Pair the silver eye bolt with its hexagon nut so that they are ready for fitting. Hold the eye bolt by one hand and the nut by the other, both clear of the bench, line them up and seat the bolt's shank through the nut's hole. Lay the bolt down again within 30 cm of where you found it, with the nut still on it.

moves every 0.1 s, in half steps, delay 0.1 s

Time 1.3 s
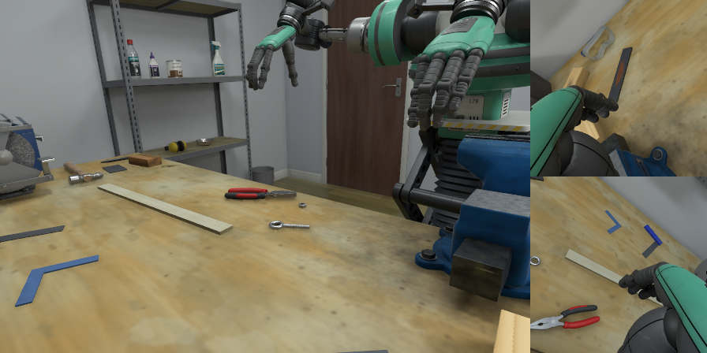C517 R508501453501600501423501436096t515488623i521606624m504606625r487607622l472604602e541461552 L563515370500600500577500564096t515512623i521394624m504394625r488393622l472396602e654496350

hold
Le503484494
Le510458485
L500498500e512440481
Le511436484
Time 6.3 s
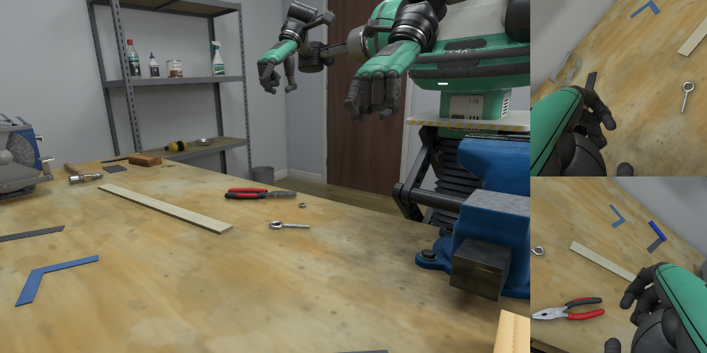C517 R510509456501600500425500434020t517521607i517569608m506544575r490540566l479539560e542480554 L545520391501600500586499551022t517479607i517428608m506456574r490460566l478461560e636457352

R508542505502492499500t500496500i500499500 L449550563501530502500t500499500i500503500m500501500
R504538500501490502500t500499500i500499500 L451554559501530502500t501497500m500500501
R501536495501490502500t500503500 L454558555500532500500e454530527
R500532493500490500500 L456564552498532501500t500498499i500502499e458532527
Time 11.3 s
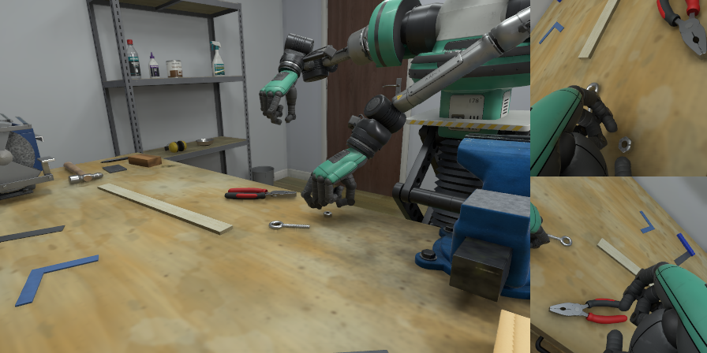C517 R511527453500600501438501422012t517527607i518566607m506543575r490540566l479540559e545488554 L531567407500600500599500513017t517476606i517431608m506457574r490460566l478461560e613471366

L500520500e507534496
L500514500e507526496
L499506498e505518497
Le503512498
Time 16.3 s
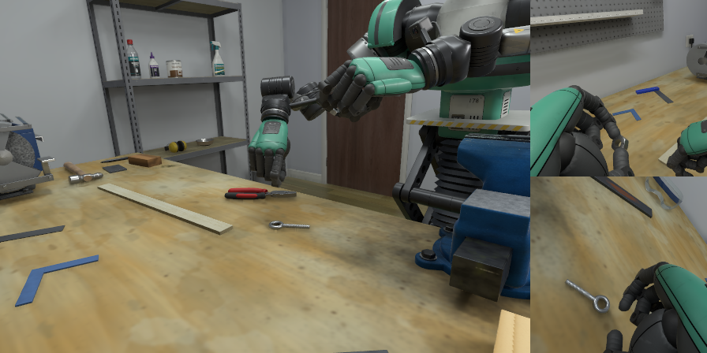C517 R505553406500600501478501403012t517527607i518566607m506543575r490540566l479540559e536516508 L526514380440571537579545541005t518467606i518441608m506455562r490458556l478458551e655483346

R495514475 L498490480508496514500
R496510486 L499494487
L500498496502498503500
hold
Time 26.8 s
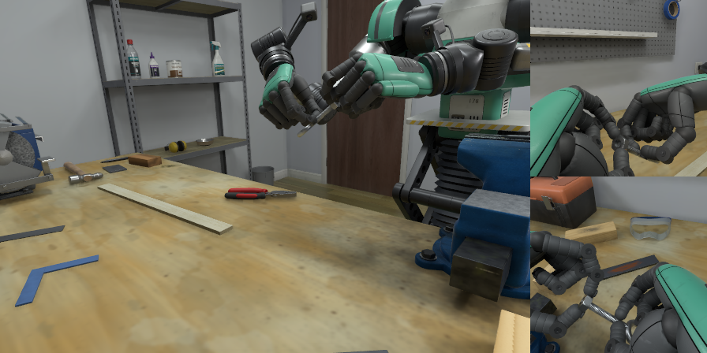C517 R521518379558575467447503415000t518537606i519554608m506545562r490543557l479541552e538516486 L525511376432562539572550547005t518467606i518441607m506455562r490457556l478458551e658491348

L488512507
L486514508
L486512508
L489510509
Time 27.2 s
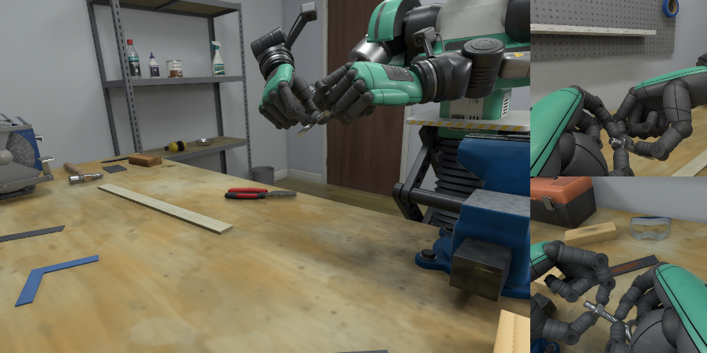C517 R521518379558575467447503415000t518537606i519554608m506545562r490543557l479541552e538516486 L522514378432562539573550547005t518467606i518441607m506455562r490457556l478458551e655493349

L491508505
L495504503
hold
hold
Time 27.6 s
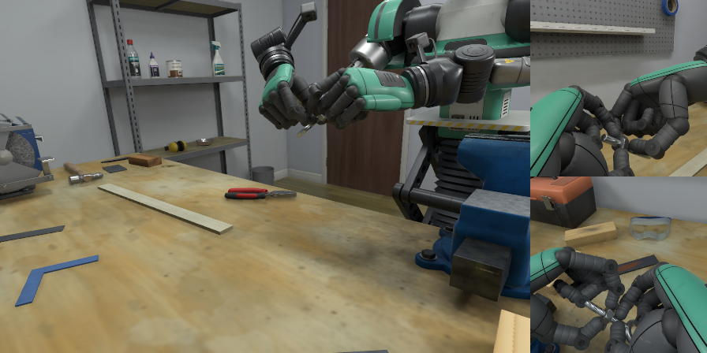C517 R521518379558575467447503415000t518537606i519554608m506545562r490543557l479541552e538516486 L520516379432562539572550547005t518467606i518441607m506455562r490457556l478458551e653495350

hold
Lt500498499i501504498
Lt501500500i500501500
Lt500501500i500499500
Lt500502501i500498500
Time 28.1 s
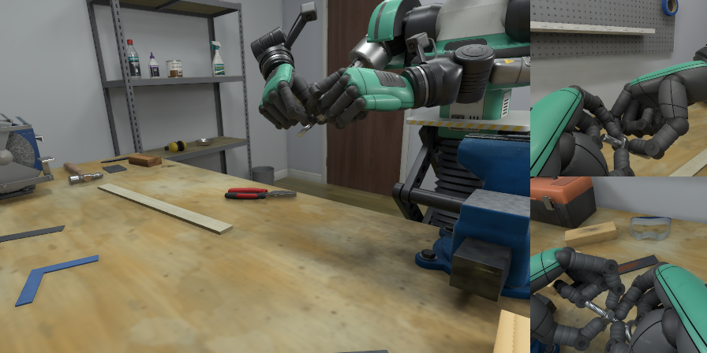C517 R521518379558575467447503415000t518537606i519554608m506545562r490543557l479541552e538516486 L520516379432562539572550547005t518468607i518441608m506455562r490457556l478458551e653495350

Lt500503501i500498499
Lt500503500i500497500
Lt499508500i499491500m500501504r500502503l500501503
Lt499506499m500502507r500503504
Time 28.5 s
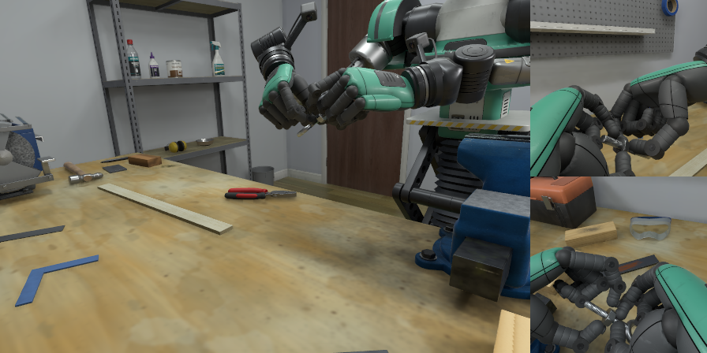C517 R521518379558575467447503415000t518537606i519554608m506545562r490543557l479541552e538516486 L520515379432562539572550547010t518471607i518437608m506455563r490457556l478458551e653495350

Lt499504499i499494500m500502507r500502506l501502506
Lm500501507l500501503
Lm500500505l500500503
Lr500500502l500500502
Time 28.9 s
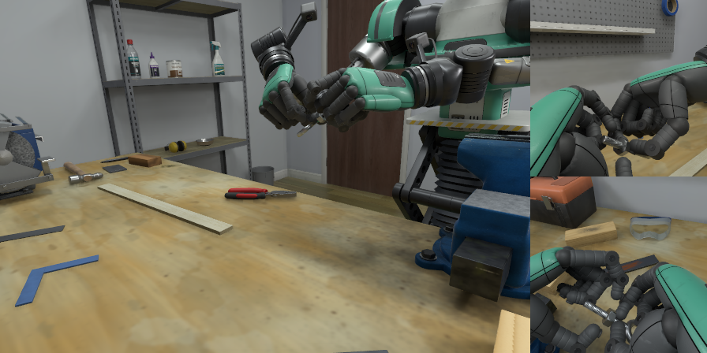C517 R521518379558575467447503415000t518537606i519554608m506545562r490543557l479541552e538516486 L520515379432562539572550547018t517477606i517430608m506457572r490460562l478460556e653495350

Lr500500502
Lm500500501r500500502
L503498498r500500502l501500501
L509492495
R499502503 L517482490
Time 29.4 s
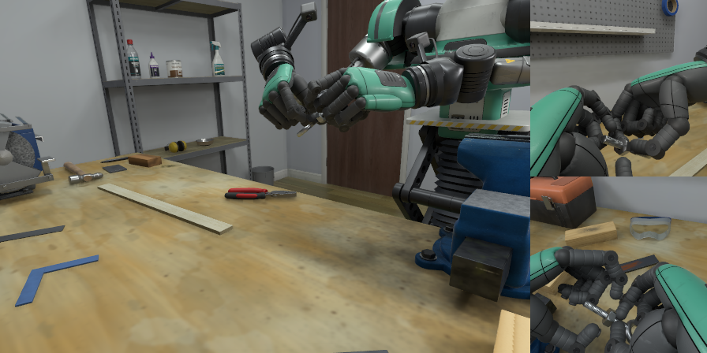C517 R521518379558575467447503415000t518537606i519554608m506545562r490543557l479541552e538516486 L521515378432562539572550547018t517477606i517430608m506457574r490460565l478460558e653495350

R495508508 L528470484l500501501
R491520512 L536458479
R485534518 L541448476
R482550525503500505500 L538450478e540448486
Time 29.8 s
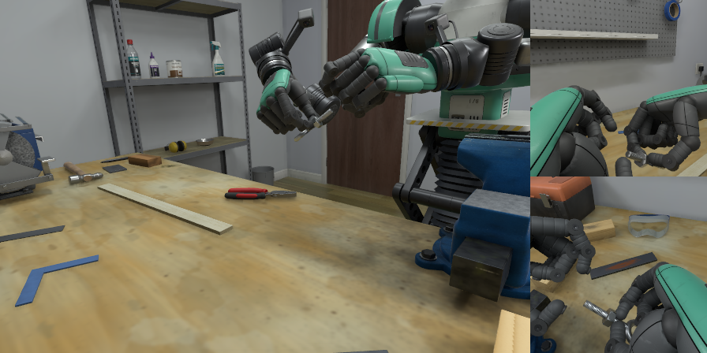C517 R520521380558575467447503415000t518537606i519554608m506545562r490543557l479541552e539517487 L527508375432562539572550547018t517477606i517430608m506457574r490460566l478461559e659490347

R480564528508500514500 L531458482e533454490
R481572530513498525500 L523468488e525468495
R484576528518496534500 L515478494e515480498
R489576525521496539500 L507486496e506488499
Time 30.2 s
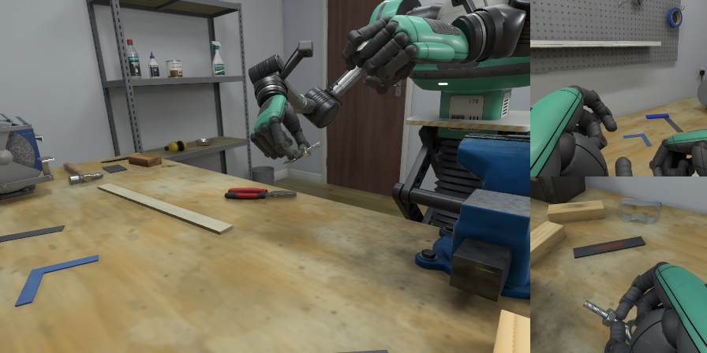C517 R515535386548584473448502415000t518537606i519554608m506545562r490543557l479541552e540520492 L533500371432562539572550547018t517477606i517430608m506457574r490460566l478461560e666481345

R492574521521498539500 Le502494499
R494570517519498535500
R496564514517498532500
R498560513514498527500
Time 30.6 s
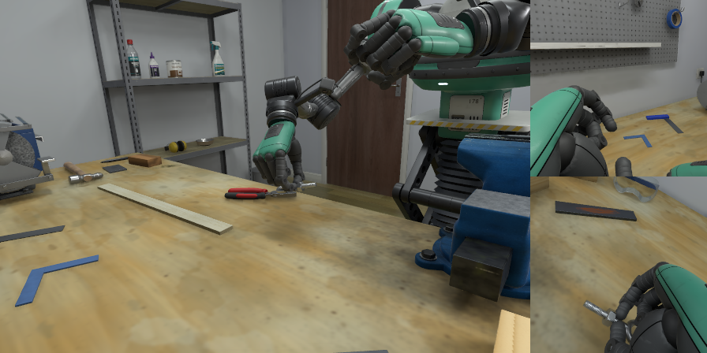C517 R513551391524596487450500414000t518537606i519554608m506545562r490543557l479541552e540521497 L534499371432562539572550547018t517477606i517430608m506457574r490460566l478461560e667480345

R499558510511498519500
R498554508508498514500
R499548505
R499542505502500503500
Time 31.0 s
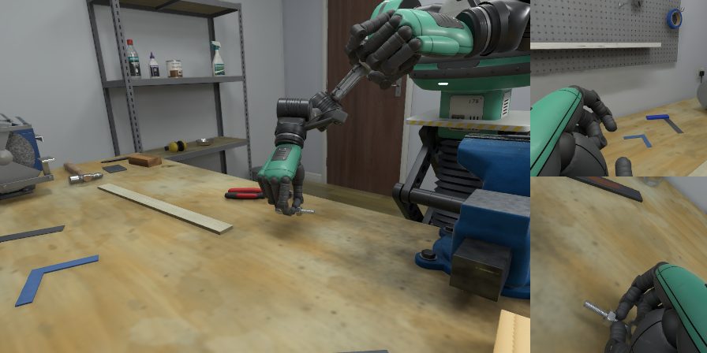C517 R512564393511599494451500413000t518537606i519554608m506545562r490543557l479541552e542523498 L534499371432562539572550547018t517477606i517430608m506457574r490460566l478461560e667480345

R499534503
R499524503
R501516502
R502508499
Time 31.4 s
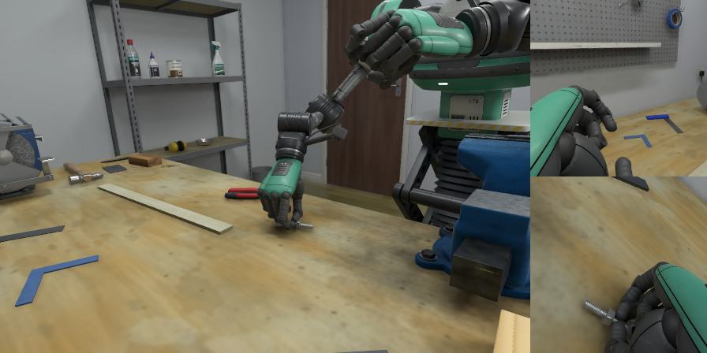C517 R511570394510599494451500413000t518537606i519554608m506545562r490543557l479541552e544525499 L534499371432562539572550547018t517477606i517430608m506457574r490460566l478461560e667480345

hold
R501506502
hold
R501506502
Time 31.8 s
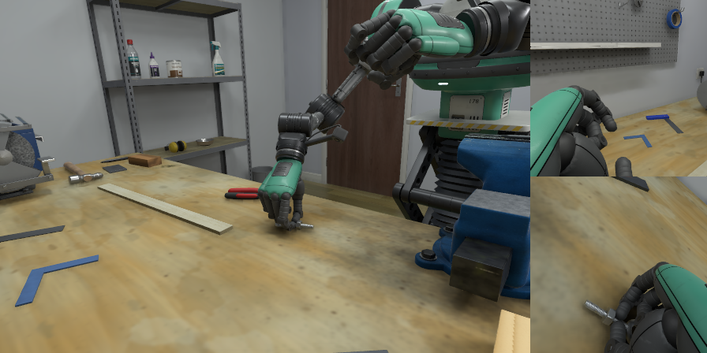C517 R511570394510599494451500413000t518537606i519554608m506545562r490543557l479541552e544525499 L534499371432562539572550547018t517477606i517430608m506457574r490460566l478461560e667480345

R501504502t501503499i501497498l500499501 L500500500
R501500502t500500501i500499500l500500501
Rt500499500i500501500l500501500
R500500500t500498500i500502500l500501500
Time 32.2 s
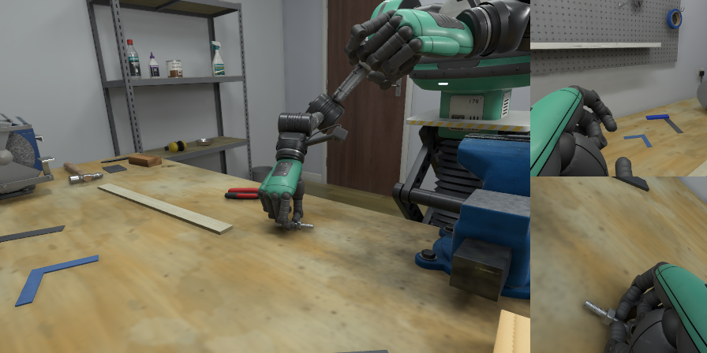C517 R511570394510599494451500413000t518536606i519554608m506545562r490543556l478540553e544525499 L534499371432562539572550547018t517477606i517430608m506457574r490460566l478461560e667480345

Rt500498500i500503500
Rt500496501i499503500
R500494500t499492499i498510500m500499504r500498503l501499502
R500484500t499488501i498514500m500498507r500499504l501498503
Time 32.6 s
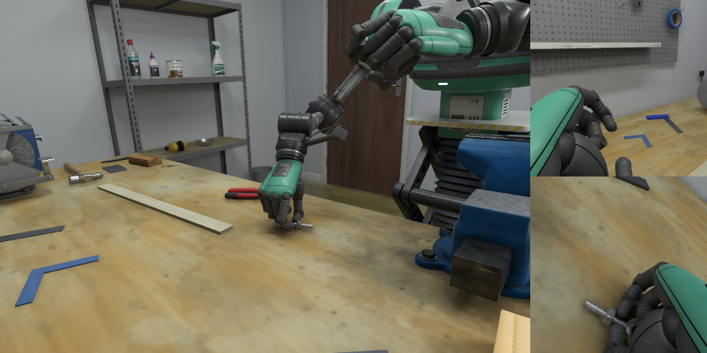C517 R511570394510599495451500413004t518533606i518558608m506545563r490543556l478541552e544525499 L534499371432562539572550547018t517477606i517430608m506457574r490460566l478461560e667480345

R498468501t498484503i498518500m500499508r500498506l500499502
R495450503t497485508i497518506m500500507r500500504l501498503e482484506
R490434506t498485514i498518515m500500505r500500503l501499503
R483424510t500482515i499517516r500500502
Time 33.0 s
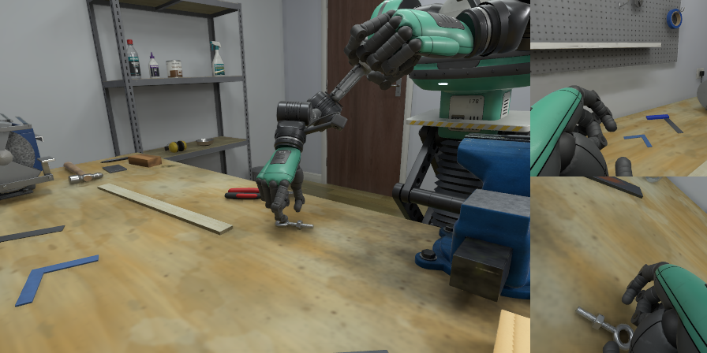C517 R510562395510599494451500413032t515515612i515580612m506544572r490541562l478538556e542523499 L534499371432562539572550547018t517477606i517430608m506457574r490460566l478461560e667480345

R479428512t502480510i500516510r500500502
R478440513t502483503i501511503l500500501
R483458510t500490499i501510499r500499501
R486474508t499494498r500499501l500501501
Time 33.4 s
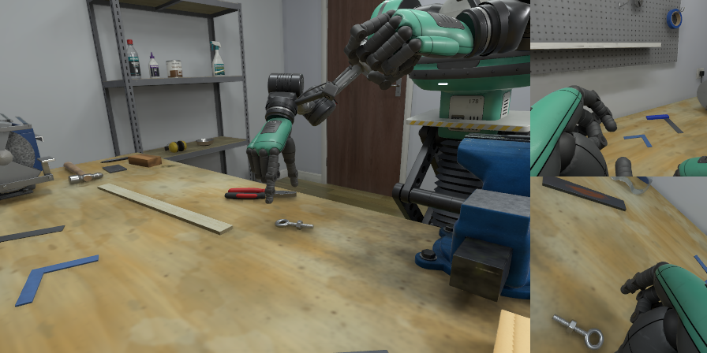C517 R506549397510599494451500413065t517492624i515601625m506543574r490541565l479538558e538519500 L534499371432562539572550547018t517477606i517430608m506457574r490460566l478461560e667480345

R493486504
R497494502i500503499r500500501l500501501
Rr500500501
hold
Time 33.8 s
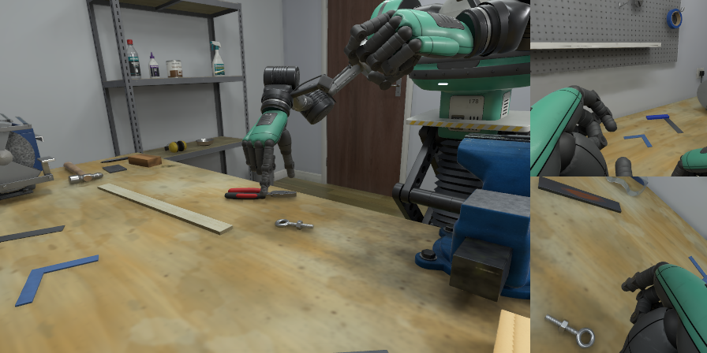C517 R505546398510599495451500413071t515488623i515604624m506543574r490541566l478539559e537517500 L534499371432562539572550547018t517477606i517430608m506457574r490460566l478461560e667480345

hold
Rl501500500
hold
hold
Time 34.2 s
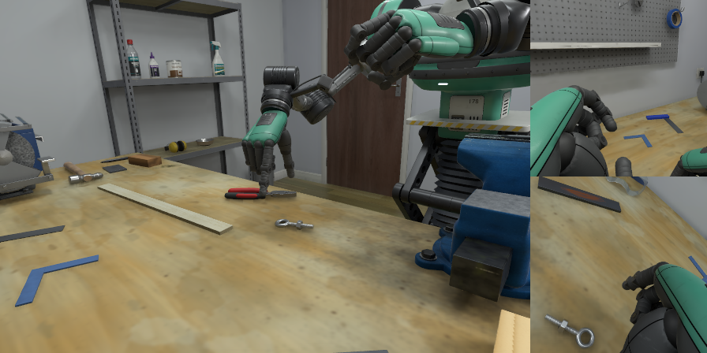C517 R505546398510599495451500413072t515488623i515606624m506543574r490540566l479539559e537517500 L534499371432562539572550547018t517477606i517430608m506457574r490460566l478461560e667480345

hold
hold
hold
hold
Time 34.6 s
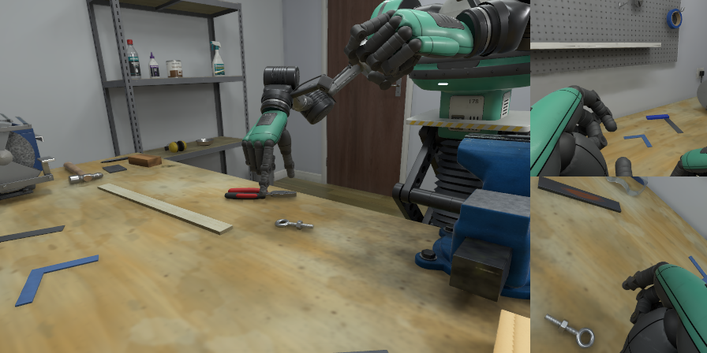C517 R505546398510599495451500413072t515488623i515606624m506543574r490540566l479539559e537517500 L534499371432562539572550547018t517477606i517430608m506457574r490460566l478461560e667480345

done
